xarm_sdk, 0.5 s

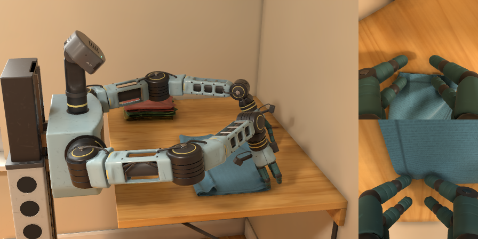R 647 -134 22, 38 0 -93, 1 100 0, 17, tips 19 -17 130, 19 16 131, -19 17 130, -19 -17 130. L 716 123 25, 42 -28 -86, -55 -83 0, 29, tips 19 23 131, 19 -22 131, -19 -26 132, -19 28 132. Base. Camera 101 -1474 835, 16 90 -39, 98 -17 1
right.set_servo_cartesian([646.6, -133.6, 22.2, -180.0, 22.2, 179.4])
right.set_gripper_position(127)
right.move_thumb(18.6, -16.7, 130.4)
right.move_index(18.6, 16.1, 130.6)
right.move_middle(-18.6, 16.9, 130.5)
right.move_ring(-18.6, -16.9, 130.4)
left.set_servo_cartesian([716.1, 123.5, 25.0, -180.0, -30.1, -33.4])
left.set_gripper_position(217)
left.move_thumb(18.6, 22.6, 131.0)
left.move_index(18.6, -22.1, 130.7)
left.move_middle(-18.6, -25.7, 131.7)
left.move_ring(-18.6, 28.1, 131.8)
base.move(0.0, 0.0, 0.0)

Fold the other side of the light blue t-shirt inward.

right.set_servo_cartesian([646.7, -130.4, 19.5, -180.0, 22.1, 179.4])
right.set_gripper_position(0)
right.move_thumb(18.4, 8.7, 117.5)
right.move_index(18.6, -21.1, 108.2)
right.move_middle(-18.6, -21.0, 108.2)
right.move_ring(-18.6, 21.0, 108.1)
left.set_servo_cartesian([714.2, 121.6, 21.0, -180.0, -30.0, -33.4])
left.set_gripper_position(134)
left.move_thumb(18.6, 15.8, 131.0)
left.move_index(18.6, -16.4, 131.0)
left.move_middle(-18.6, -17.5, 131.1)
left.move_ring(-18.6, 21.0, 131.0)
